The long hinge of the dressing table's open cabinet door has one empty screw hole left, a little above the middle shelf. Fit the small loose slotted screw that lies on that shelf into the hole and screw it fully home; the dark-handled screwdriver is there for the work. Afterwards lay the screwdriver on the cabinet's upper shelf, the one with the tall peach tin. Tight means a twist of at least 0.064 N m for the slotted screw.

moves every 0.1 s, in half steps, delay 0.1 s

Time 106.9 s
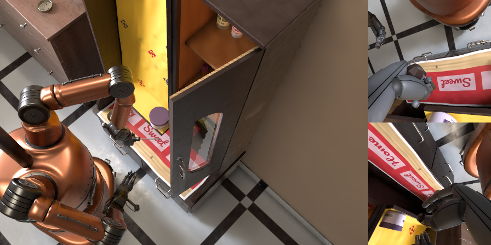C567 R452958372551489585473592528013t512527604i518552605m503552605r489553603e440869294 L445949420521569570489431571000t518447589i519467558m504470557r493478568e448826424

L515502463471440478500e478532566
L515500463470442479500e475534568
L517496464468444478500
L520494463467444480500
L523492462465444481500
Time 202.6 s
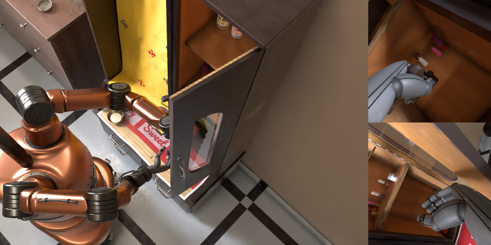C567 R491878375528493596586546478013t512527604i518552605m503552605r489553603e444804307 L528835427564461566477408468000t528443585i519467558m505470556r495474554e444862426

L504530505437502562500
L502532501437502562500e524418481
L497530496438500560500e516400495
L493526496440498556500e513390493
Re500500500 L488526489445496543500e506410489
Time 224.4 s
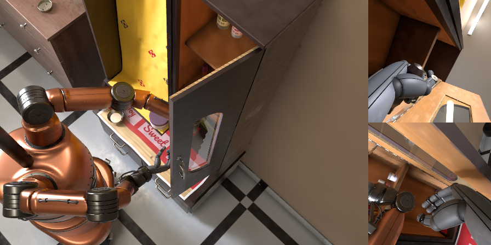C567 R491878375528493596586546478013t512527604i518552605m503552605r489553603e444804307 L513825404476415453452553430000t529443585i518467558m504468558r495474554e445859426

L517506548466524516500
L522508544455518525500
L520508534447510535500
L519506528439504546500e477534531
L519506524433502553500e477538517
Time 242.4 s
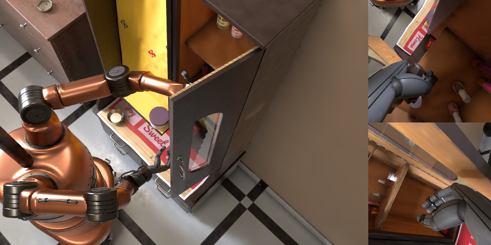C567 R491878375528493596586546478013t512527604i518552605m503552605r489553603e444804307 L531845425565535567529406521000t529442585i518467558m504468559r495474555e448829426

L502466496562500440500
L499466493562500440500
L497468489558500443500
L497478489537500461500
hold
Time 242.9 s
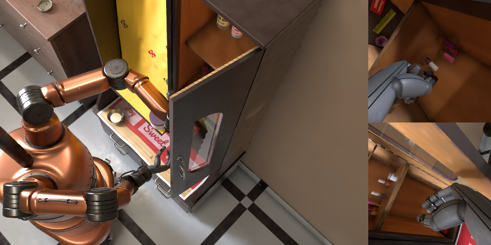C567 R491878376528493596586546478013t512527604i518552605m503552605r489553603e444804307 L531835425565462566478408468000t529442585i518466559m504468559r494473555e445834436

hold
hold
Le502514496
Re502502501 Le505542491
L503498495e502564488
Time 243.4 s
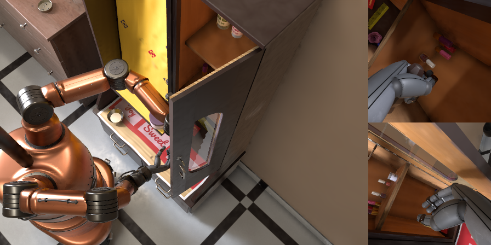C567 R491878376528493596586546478013t512527604i518552605m503552605r489553603e444804307 L531835425564460566477408467000t529442585i518466559m504468559r494473555e445835436

L503500495e503566481
L501500494e502566476
Le501568469
Le499566463
Le499560459
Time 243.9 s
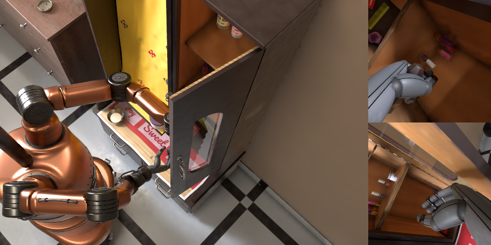C567 R491878375528493596586546478013t512527604i518552605m503552605r489553603e444804307 L531835425564461566477408468000t529442585i518466559m504468559r494473555e445851432

L501500494501500498500e499542468
Le501518482
hold
hold
hold
L499492490517500482500
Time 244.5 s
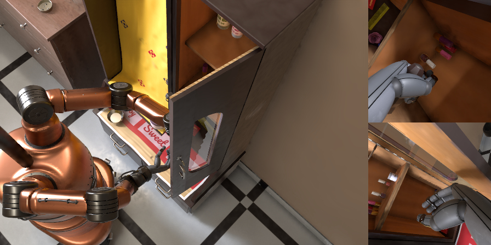C567 R491878376528493596586546478013t512527604i518552605m503552605r489553603e444804307 L531835425564461566477408468000t529442585i518466559m504468559r494473555e444860427

L495484488531500467500
L494482486537500461500
L494482486539500462500
L492484485536500463500
L494488486531500467500
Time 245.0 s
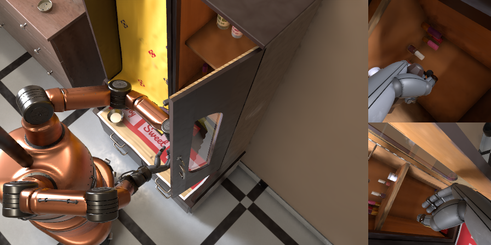C567 R491878376528493596586546478013t512527604i518552605m503552605r489553603e444804307 L529831423551432553457426447000t529442584i518466559m504468559r494473555e442863430

L495494488520500479500
hold
L501498494
hold
L501498494503502495500
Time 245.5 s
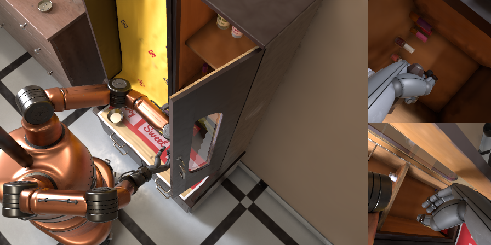C567 R491878375528493596586546478013t512527604i518552605m503552605r489553603e444804307 L527829422541419542448441438000t529442584i518466559m504468559r494473555e441863432

L500496491508502489500
L499494490514500483500
L497494489517500482500
L498494487517500482500
L497494489514500483500
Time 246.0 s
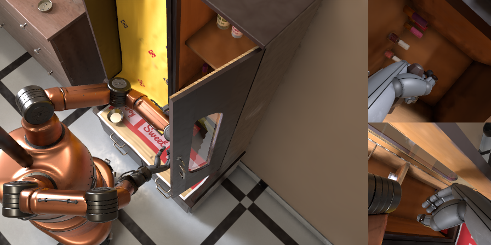C567 R491878375528493596586546478013t512527604i518552605m503552605r489553603e444804307 L527828420533412534443452433000t529442584i518466559m504468559r495473555e441863432

L498496487513502484500
L499498490508502489500
hold
hold
L499496490508500489500
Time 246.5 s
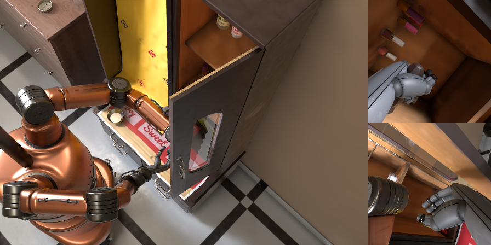C567 R491878375528493596586546478013t512527604i518552605m503552605r489553603e444804307 L526828420528408528440461430000t529441584i518466559m504467560r495473554e441863433

L498494487517500482500
L496494486518500480500
L496496486518502480500
L496496486517502482500
L496496486514500483500
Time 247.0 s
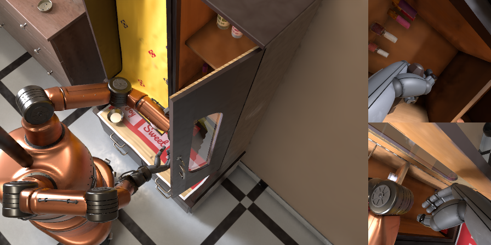C567 R491878376528493596586546478013t512527604i518552605m503552605r489553603e444804307 L524827418516403516436477426000t529440583i518465560m504466561r495474554e442862432

L497496489509500487500
hold
L500498491504502493500r500499497
hold
Lr500499496
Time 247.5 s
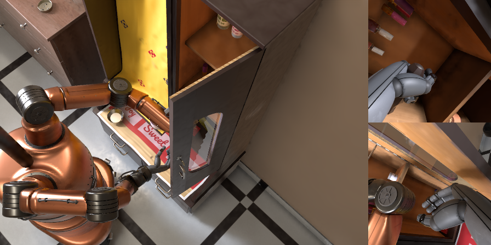C567 R491878376528493596586546478013t512527604i518552605m503552605r489553603e444804307 L524827417512402514436482425000t529439582i518465561m504466561r495473553e442862432

L502498492502502496500
L503498495496502503500
L505500498488502509500r500499497
L506500501483502516500
L505502503481502519500
L502502505483500514500
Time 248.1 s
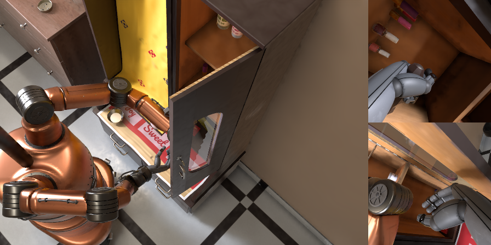C567 R491878375528493596586546478013t512527604i518552605m503552605r489553603e444804307 L525827419521405522438469428000t529439582i518465560m504466560r495474552e441863433

L498502508488500509500e497510501
L494500508493500505500
L491500513495500504500
L486500517493500505500
L484500521492500507500
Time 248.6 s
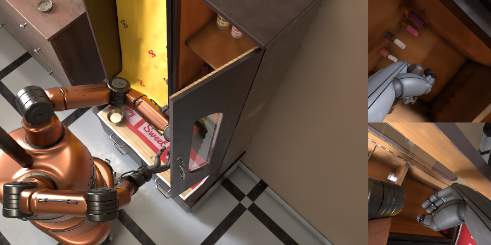C567 R491878375528493596586546478013t512527604i518552605m503552605r489553603e444804307 L525828421530410532441456432000t529439582i518466560m504467560r495474551e440864434

L491500513494500506500
hold
L498498499
L498498499
R494500499 L497500501497500501500
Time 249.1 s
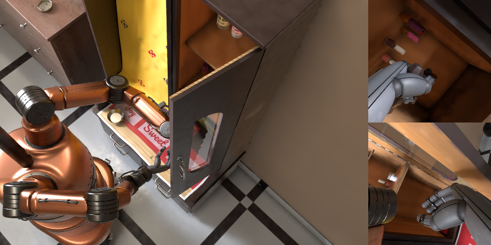C567 R491878375528493596586546478013t512527604i518552605m503552605r489553603e444804307 L523828424533413535443451434000t529439582i518466560m504467560r495474551e439865437

R474504497 L487508495488498509500
R450510496 L475518491478496520500
R439510495 L469524490473496524500
R438510496 L468528492472496526500
R439512495 L470532493472496526500
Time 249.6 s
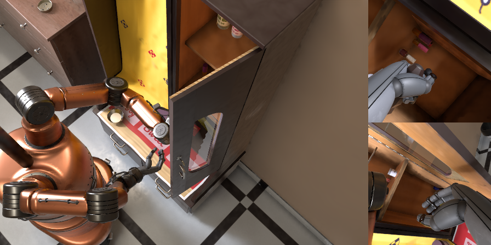C567 R479880375528493596586546478013t512527604i518552605m503552605r489553603e444805307 L517834423546427551455431443000t529439582i518466560m504467560r495474551e438869435

R438512494 L472538492471494525500
R439512495 L474542493472494523500
R443510497e509526500 L476542494474496523500
R462506498e506520497 L484526496483498514500
L494508499
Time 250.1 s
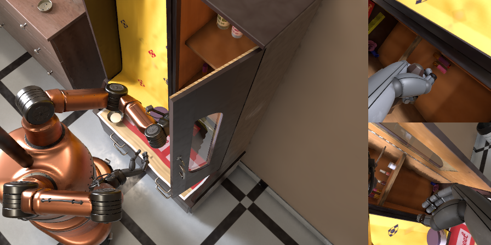C567 R465883373528493596586546478013t512527604i518552605m503552605r489553603e446809308 L511844422556450566472413459000t529439582i518466559m504467560r495474551e437873432

hold
hold
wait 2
R500498500 L500496500
R500492500e500494500 L500492500e500496496
R500486500e500488500 L498486499e500488496
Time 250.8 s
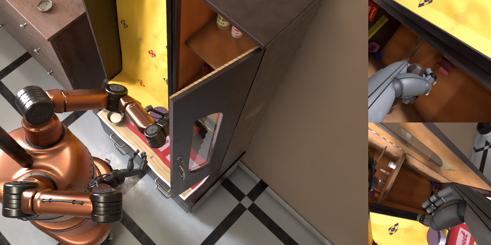C567 R464883373528493596586546478013t512527604i518552605m503552605r489553603e446810307 L511844422556451567473413459000t529439582i518466559m504467560r495474551e437874431

R500478500e500480500 L498478499e501480498
R498472499e500474500 L500472500e500472500
R497466501e502466501 L500464500e501464498
R500460500e502462501 L498458499e500458500
R500454500e500454500 L497454501499500502500e501456498
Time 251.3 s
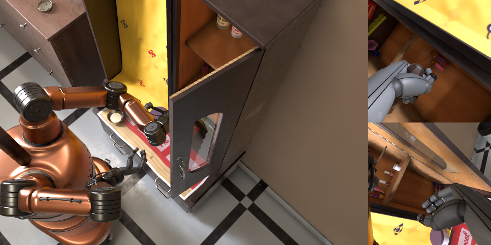C567 R464874373528493596586546478013t512527604i518552605m503552605r489553603e446801307 L511836422556451567473413459000t529439582i518466559m504467560r495474551e437865431

R500446500e496448498 L499448502e503452499
R498444499e496446500 L500444500e504450500
R498448499e497450501 L500448500e503452499
R499456502e500458500 L500456500e500456500
R499460502e502460501 L500458500e500458500
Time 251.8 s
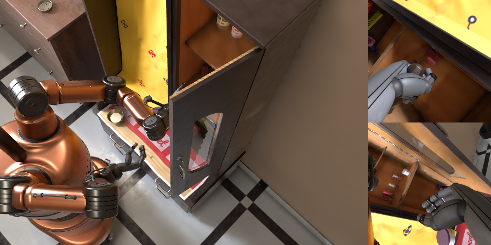C567 R464862373528493596586546478013t512527604i518552605m503552605r489553603e446790307 L511823422557452567473412460000t529439582i518466559m504467560r495474551e437855431

R500458500e500460500 L499458502e500458500
R498456499e500458500 L497456501e500456500
R498456499e500456500 L498454499e500456500
R500454500e500456500 L500454500e501456498
R500454500e500454500 L500454500e501454498
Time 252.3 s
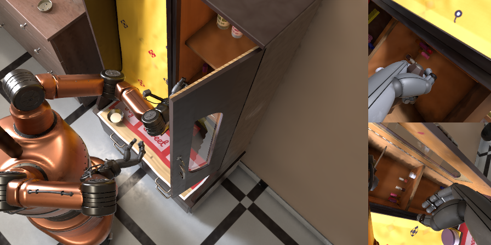C567 R464850373528493596586546478013t512527604i518552605m503552605r489553603e446778307 L511812422557452567473412460000t529439582i518466559m504467560r495474551e437843431

R500452500e500454500 L498452499e502454501
R498456499e500458500 L498454499e500456500
R498458499e502460501 L500458500e500458500
R500458500e502458501 L500458500e500456500
R500454500e500456500 L500454500e500454500
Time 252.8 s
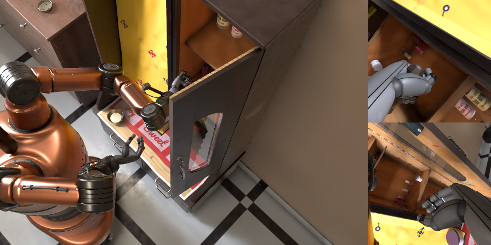C567 R464837373528493596586546478013t512527604i518552605m503552605r489553603e446764307 L511799422557452567473412460000t529439582i518466559m504467560r495474551e437829431

R499452502e500454500 L499450502e502454501
R498454499e500456500 L497454501e500456500
R500456500e500456500 L498456499e500456500
R500458500e502458501 L500458500e500458500
R500456500e500458500 L500456500e501458498
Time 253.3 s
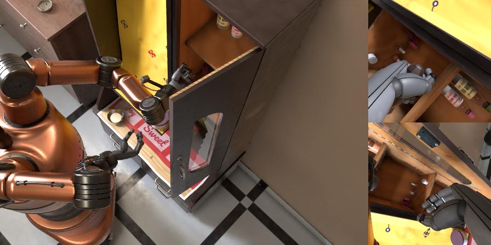C567 R464826373528493596586546478013t512527604i518552605m503552605r489553603e446754307 L511788422557452567473412460000t529439582i518466559m504467560r495474551e437819431

R498454499e500456500 L500454500e501456498
R498454499e500456500 L498454499e500454500
R498456499e502458501 L498456499e500454500
R500456500e500456500 L499454502e500454500
R500454500e500456500 L500452500e502456501
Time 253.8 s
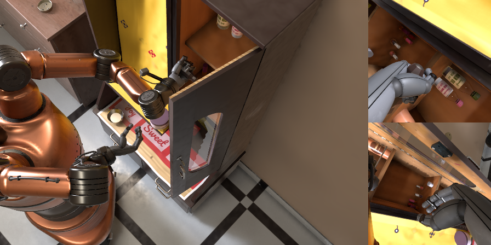C567 R464815373528493596586546478013t512527604i518552605m503552605r489553603e446742307 L511776422557452567473412460000t529439582i518466559m504467560r495474551e437807431

R499456502e500458500 L500456500e500458500
R497458501e500460500 L498458499e500458500
R500458500e500460500 L497458501e500458500
R500458500e500458500 L500458500e500458500
R500456500e500458500 L500456500e500458500
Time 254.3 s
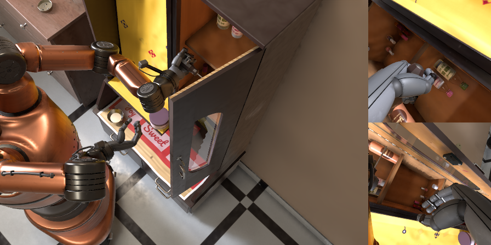C567 R464802373528493596586546478013t512527604i518552605m503552605r489553603e446729307 L511763422556452567473412460000t529439582i518466559m504467560r495474551e437793431

R498456499e500458500 L498456499e500458500
R498460499e502462501 L498458499e500460500
R498466499e504468502 L500466500e498464499
R500472500e505474503 L500472500e497468501
R500480500e504482502 L499480502e497478501
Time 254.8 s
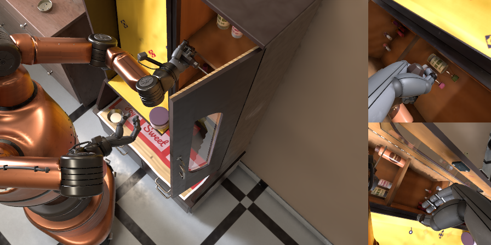C567 R464793373528493596586546478013t512527604i518552605m503552605r489553603e446720307 L511754422557452567473412460000t529439582i518466559m504467560r495474551e437785431

R500488500 L499488502e500488500
L498492499
hold
hold
hold
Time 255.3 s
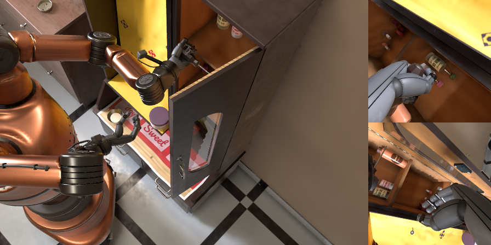C567 R464791373528493596586546478013t512527604i518552605m503552605r489553603e446718307 L511752422557452567473412460000t529439582i518466559m504467560r495474551e437782431

L507518524490488506500
L516538550480476512500
R500498500 L520546561476472515500
L521544559476474515500
L523538553475476516500
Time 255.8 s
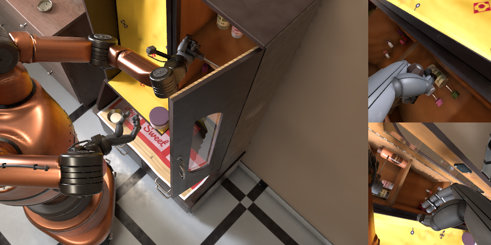C567 R464791373528493596586546478013t512527604i518552605m503552605r489553603e446718307 L514760432548466581487406468000t529439582i518466559m504467560r495474551e438781429

L528534549472478514500
L532528542469482515500
L531524535467484514500
L525522518467486512500
L517520502465486511500
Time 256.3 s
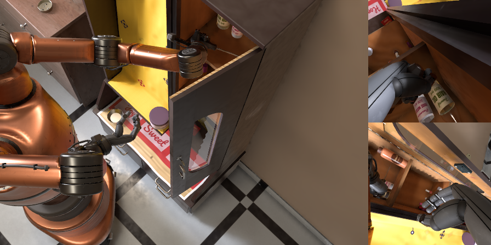C567 R464791373528493596586546478013t512527604i518552605m503552605r489553603e446717307 L522770444534495594504400494000t529439582i518466559m504467560r495474551e444773423

L514518491465488511500
L511518488463488510500e517436484
L507522488463490510500e515438492
L504522488466492509500e512446491
L502522488469494506500
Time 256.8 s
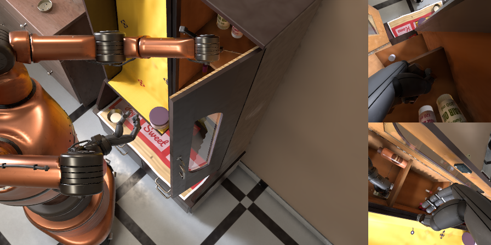C567 R464791373528493596586546478013t512527604i518552605m503552605r489553603e446717307 L525778442521532592513405530000t529439582i518466559m504467560r495474551e449755416

L499516488477496506500
L499510493487500502500
hold
hold
hold
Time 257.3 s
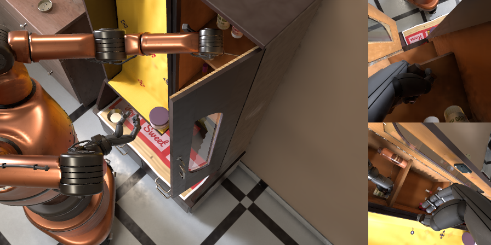C567 R464791373528493596586546478013t512527604i518552605m503552605r489553603e446717307 L525781440520542589515409540000t529439582i518466559m504467560r495474551e450752415

hold
Lt496505508
Lt490520517
Lt489526518
Lt487525512
Lt489522506
